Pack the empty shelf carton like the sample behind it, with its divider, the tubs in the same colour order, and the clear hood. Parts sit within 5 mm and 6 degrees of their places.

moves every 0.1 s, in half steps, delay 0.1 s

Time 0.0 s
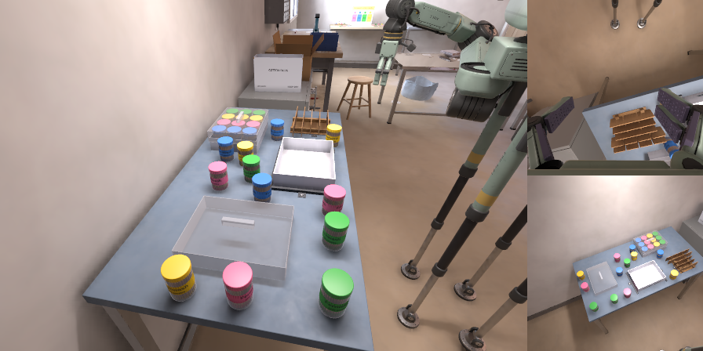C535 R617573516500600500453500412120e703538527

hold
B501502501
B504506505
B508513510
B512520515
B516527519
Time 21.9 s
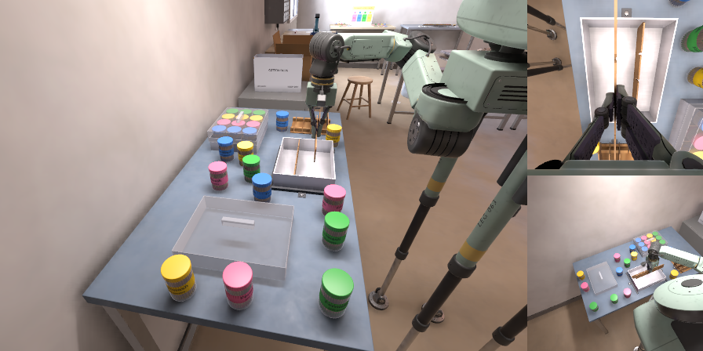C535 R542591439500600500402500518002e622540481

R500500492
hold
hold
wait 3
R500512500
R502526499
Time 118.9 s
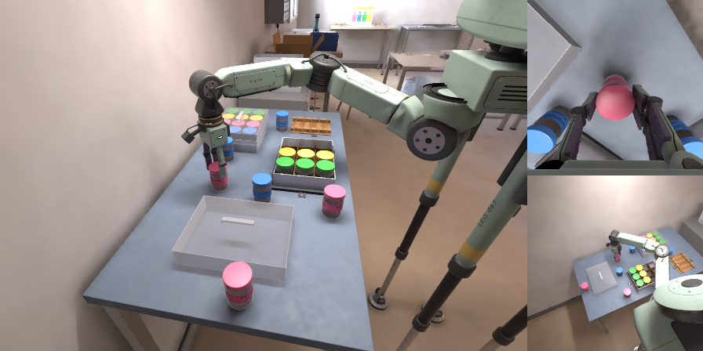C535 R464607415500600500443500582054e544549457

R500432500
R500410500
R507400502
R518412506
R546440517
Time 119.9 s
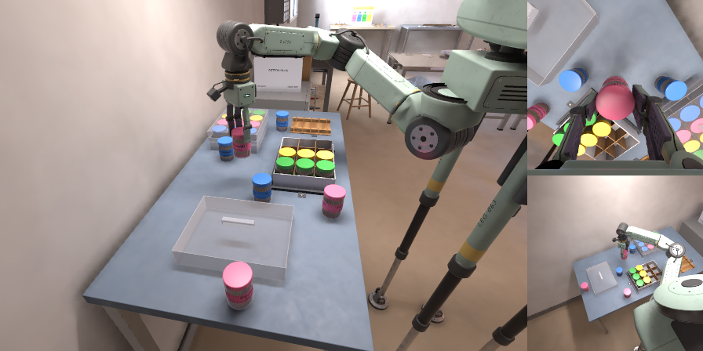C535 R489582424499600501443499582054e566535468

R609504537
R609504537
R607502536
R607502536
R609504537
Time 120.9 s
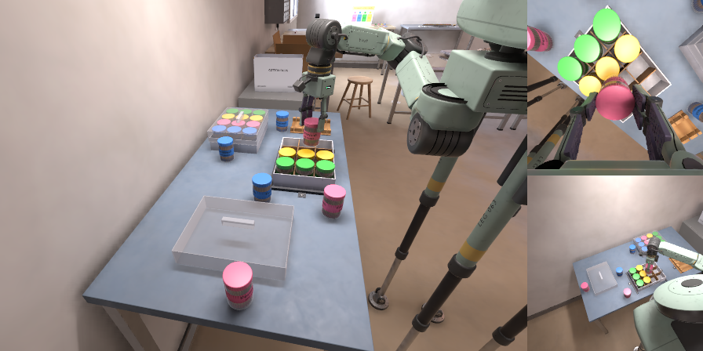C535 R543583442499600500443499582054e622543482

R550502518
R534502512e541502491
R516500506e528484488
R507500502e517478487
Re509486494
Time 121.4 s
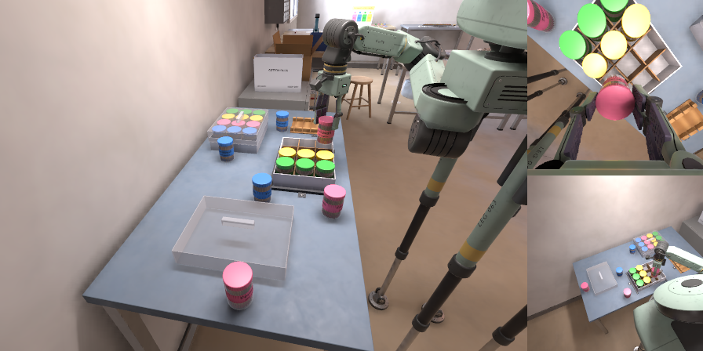C535 R551583445500600500443500582054e632543480

hold
R500500500
hold
hold
R502516499
R501532498
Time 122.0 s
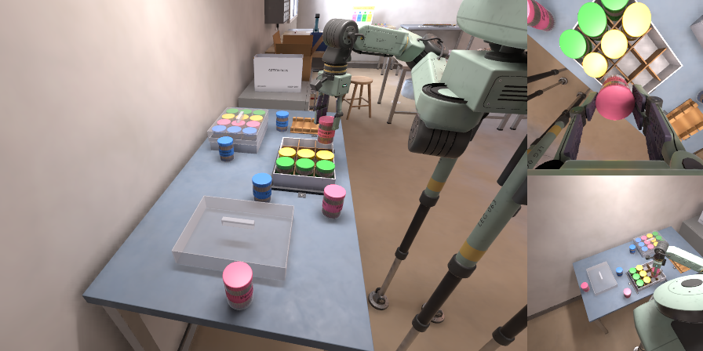C535 R551584445500600500443500582054e632543479

R501544498
R501546498
R502548499
R500548500
R500554500
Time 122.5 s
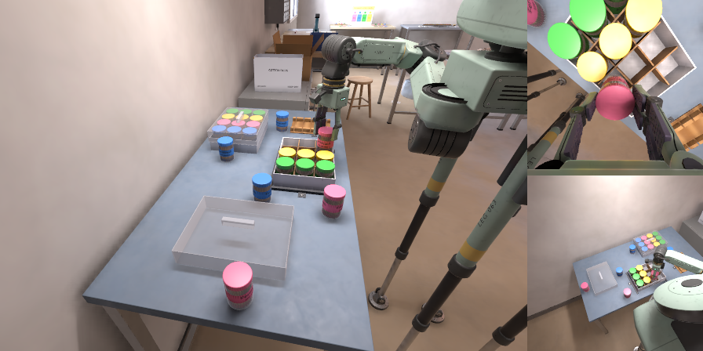C535 R551595444500600500443500582054e633548481

R500556500
R502548499
R502532499
R500518500
R498508501
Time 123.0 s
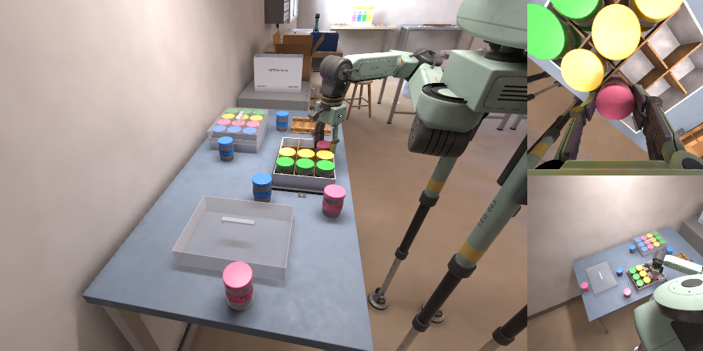C535 R552607444500600500443500582054e633553482

hold
R500502500
hold
hold
R500502500500500500512
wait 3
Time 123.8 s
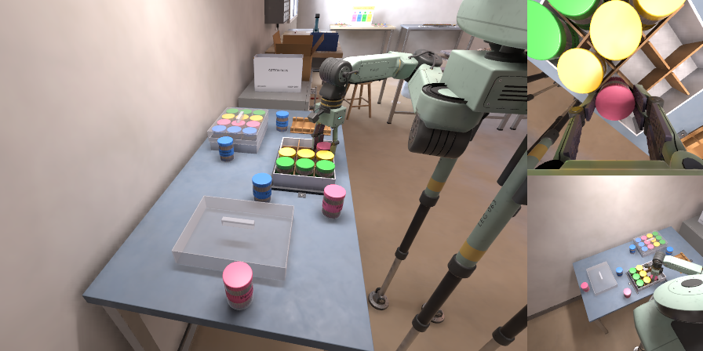C535 R551608444500600500443500582063e633553482

R500500500
hold
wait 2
R500484500
R499466498
R497448495
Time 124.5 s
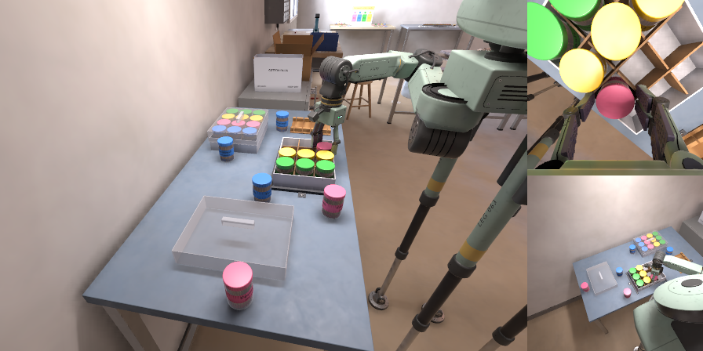C535 R551604444500600500443500582066e633552482

R492440486
R478456458
R465480433
R453496411
R449500404
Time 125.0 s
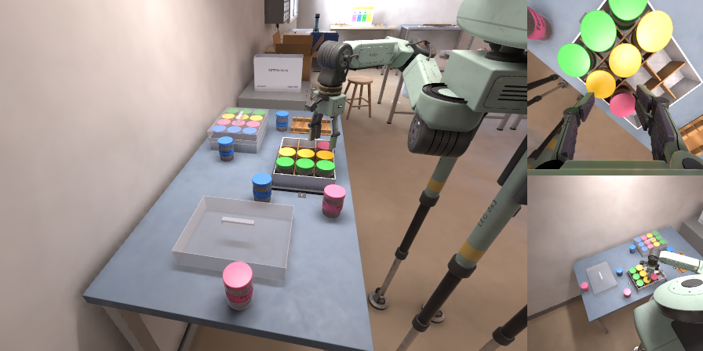C535 R545595432500600501443500582066e619542482

R449500402e375484498
R448502400e368498494
R446504400e360512488
R446502400e366500472
R448500398e368506463
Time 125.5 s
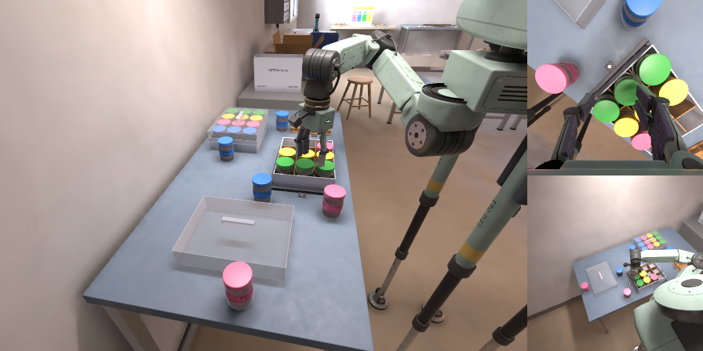C535 R531596406501600501443500582066e585539478

R448500398e371510452
R446500399e381502443
R447502404e392508438
R448500400e393518431
R449502402e408510427
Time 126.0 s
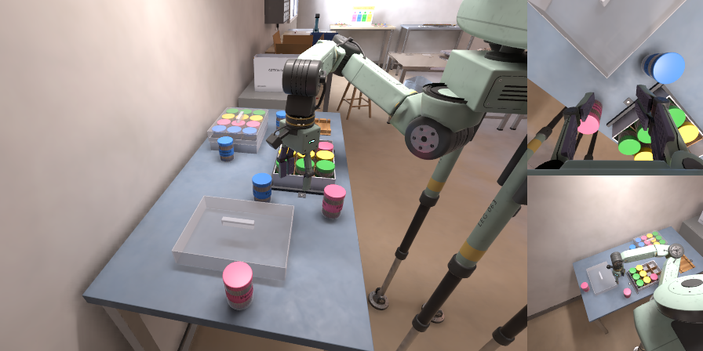C535 R518596380501600501443500582066e554541462

R449502402e420496418
R447500402e429494413
R446500400
R447502402
R446500400
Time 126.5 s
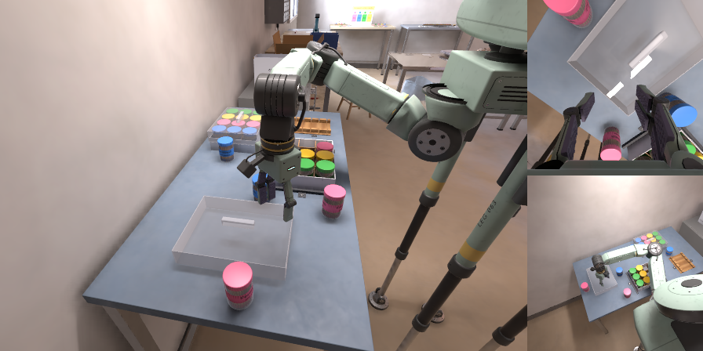C535 R503596352501600501443500582066e535540439

R446500400
R447500402
R448502406
R456502421
R464500437
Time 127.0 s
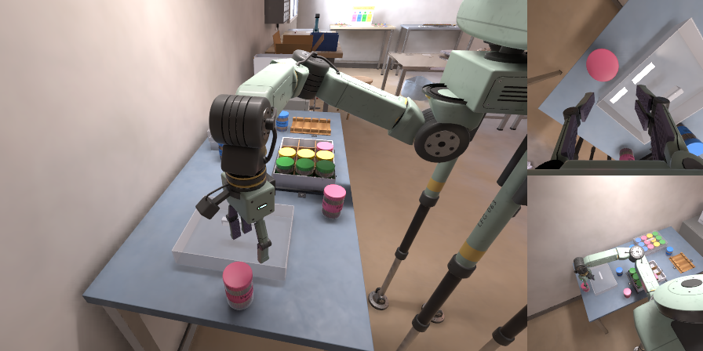C535 R492597330501600501443500582066e525542413

R474500457
R483500476
R491500488
R494500493
R498500499
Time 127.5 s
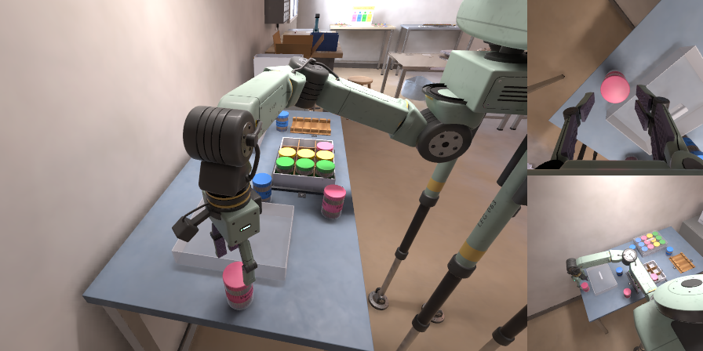C535 R488597323500600501443500582066e523543405

hold
hold
hold
hold
R500514500
R498528501
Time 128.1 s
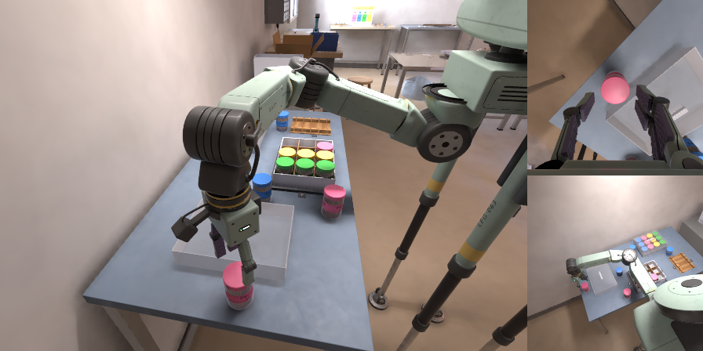C535 R488597323500600500443500582066e523543406

R498542501
R498546501
R500540500
R500528500
R500514500
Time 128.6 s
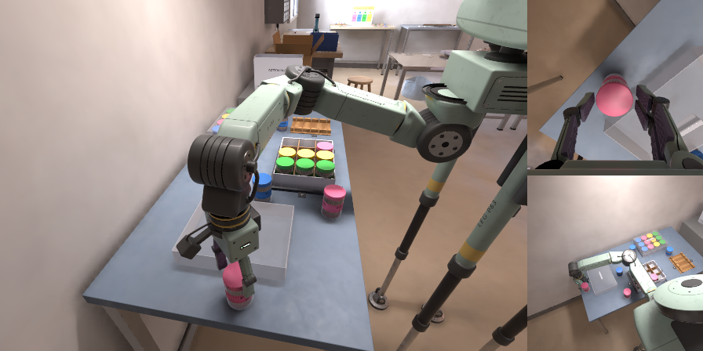C535 R487607323500600500443500582066e522547406

R500508500
hold
hold
R500500500500500500486
hold
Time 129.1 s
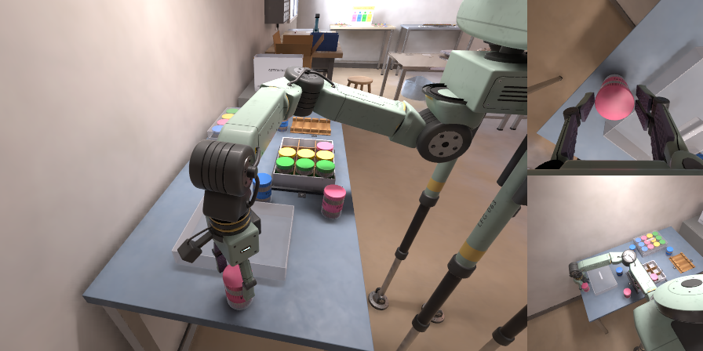C535 R487608323500600500443500582065e522548406

hold
hold
hold
hold
R500482500
R500460500
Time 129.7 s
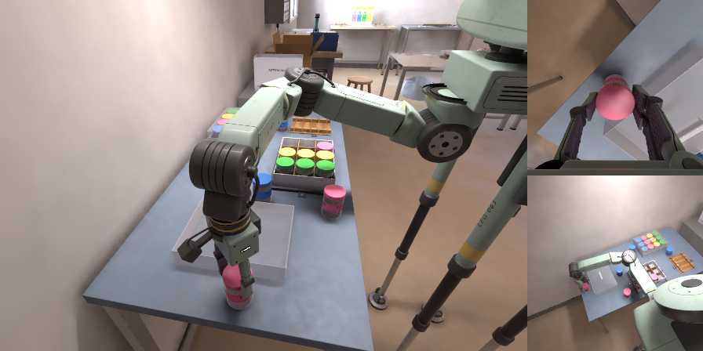C535 R487608323500600500443500582054e522547406

R502428499
R502404501
R505400509
R508414523
R518444553
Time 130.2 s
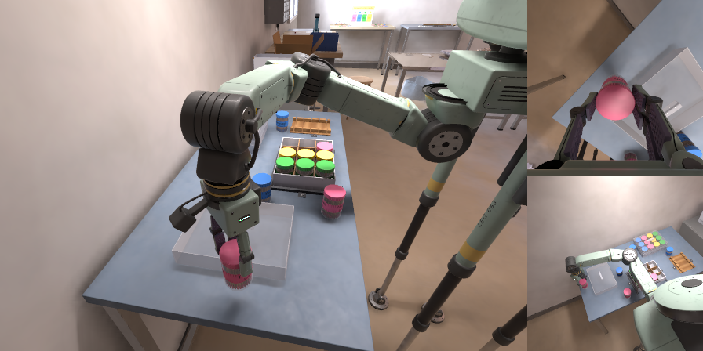C535 R488587324500600500443500582054e525538406

R532476582
R538494604
R541500607
R541502607
R544502610e545508608
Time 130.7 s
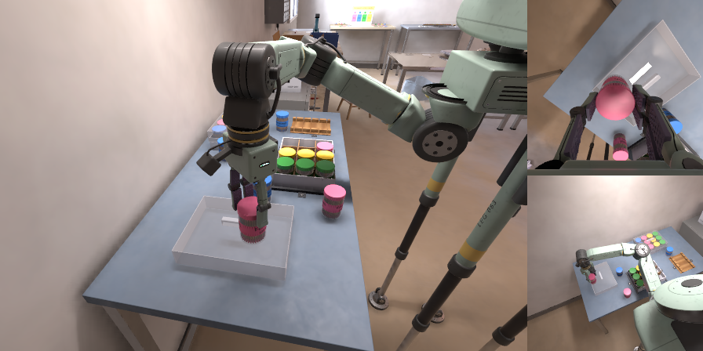C535 R497582347499600500443500582054e534534432

R544502610
R543502613
R543504613
R542502609
R542502609
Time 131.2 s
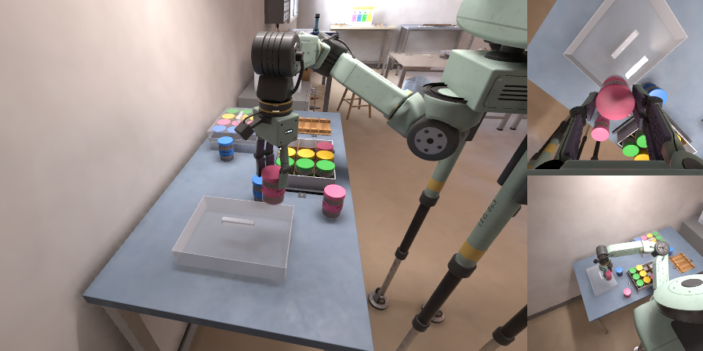C535 R508582375499600500443500582054e550537457

R544502608
R544502608
R542502611
R542502611e603520561
R542502609e613506550
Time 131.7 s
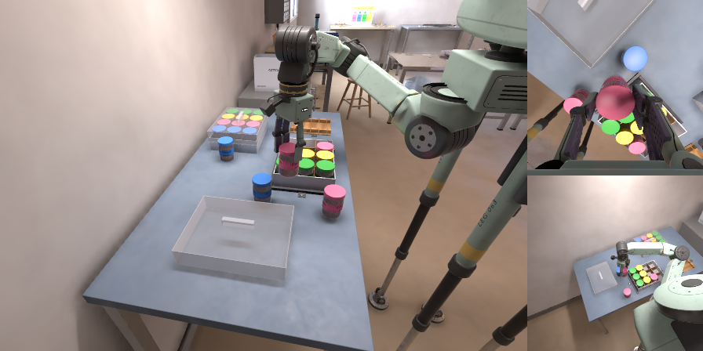C535 R519583403499600500443500582054e573544476

R544502610e615508542
R542502609e618498530
R542502611e620498522
R541500607e616486508
R537502592e594496504
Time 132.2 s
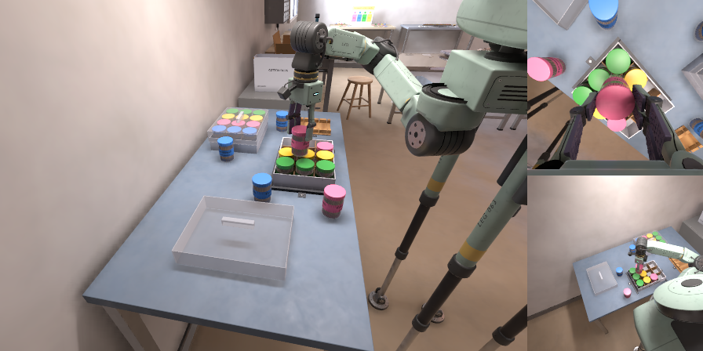C535 R530583432500600500443500582054e604544483

R528502575e567508503
R520500553
R513500534
R507500517e516494498
R503500510e513484494
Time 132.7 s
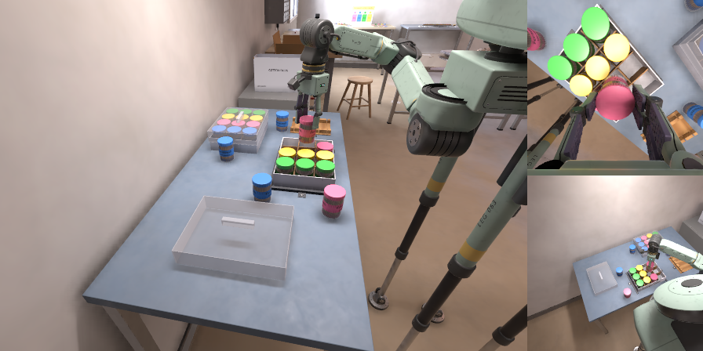C535 R536583447500600500443500582054e616545483

Re507484494
hold
hold
hold
hold
R499516498
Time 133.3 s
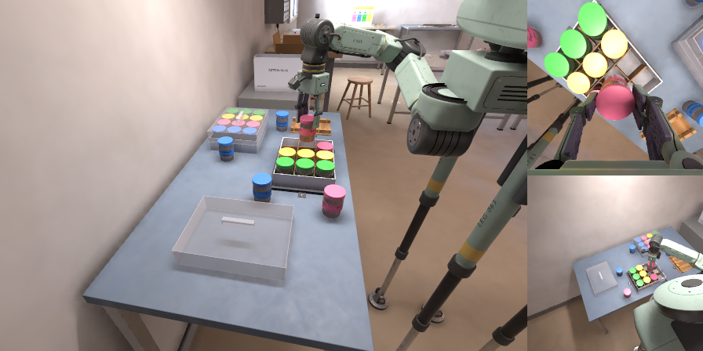C535 R536583447500600500443500582054e617543483

R501532498
R501544498
R501548498
R500548500
R500548500
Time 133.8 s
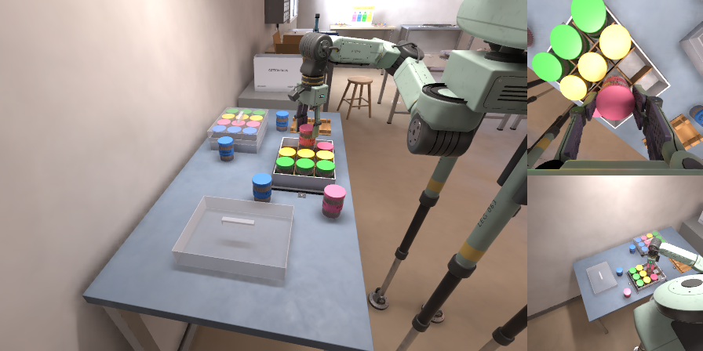C535 R536594447500600500443500582054e617548484

R500554500
R500558500
R502548499
R500532500
R500518500
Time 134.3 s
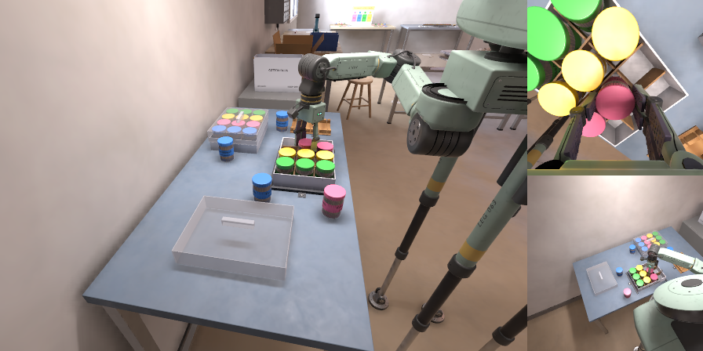C535 R536606447500600500443500582054e617554485

R500508500
R500502500
hold
hold
R500502500500500500512
hold
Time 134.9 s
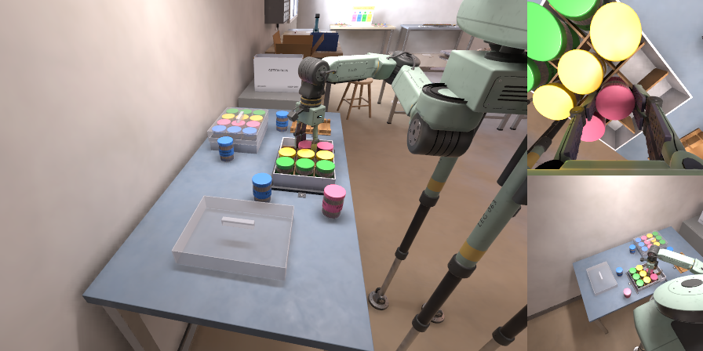C535 R536607447500600500443500582056e617555486

hold
hold
hold
hold
R500482500
R499464498
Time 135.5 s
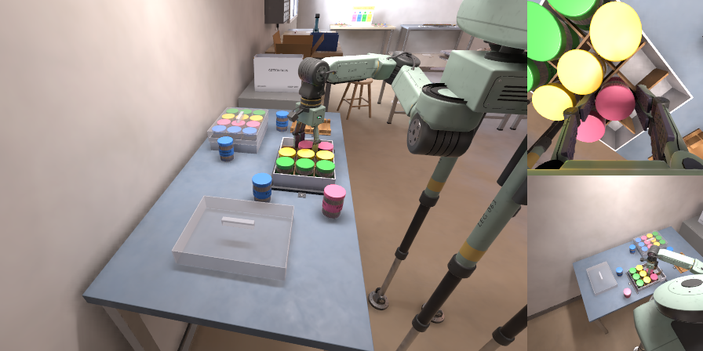C535 R536606447500600500443500582066e618554485

R494446493
R487440483
R466458457
R446482432
R434500416
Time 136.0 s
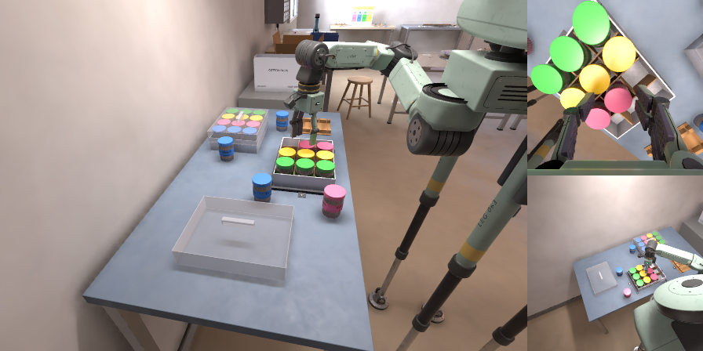C535 R530595439500600500443500582066e607546484

R428502408
R428502408
R428502408
R425504406
R428502410
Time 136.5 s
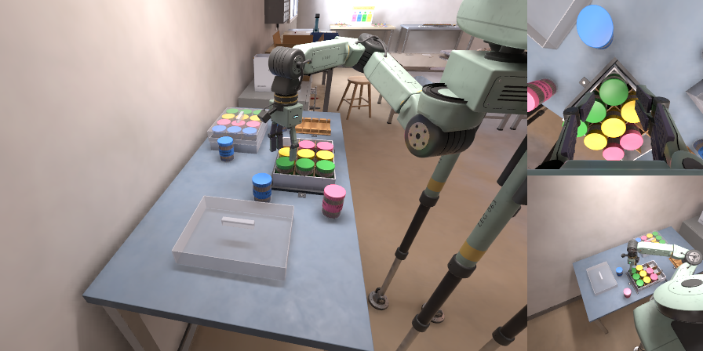C535 R511596415501600501443500582066e577540476

R437502420e408504456
R447502433e418528466
R463502454e442530476
R476502471
R488500485
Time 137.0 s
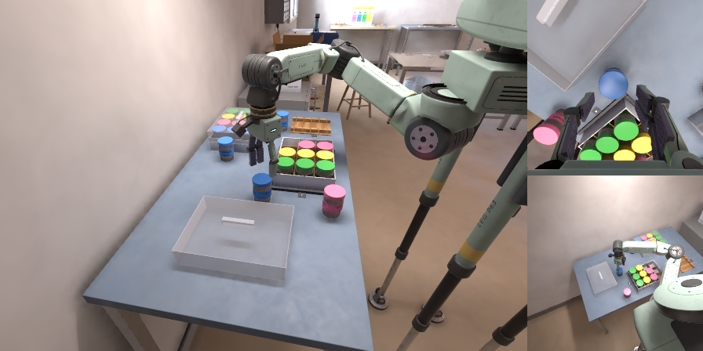C535 R499596400501600500443500582066e559543467

R494500493
R498500499
hold
hold
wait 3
R500514500
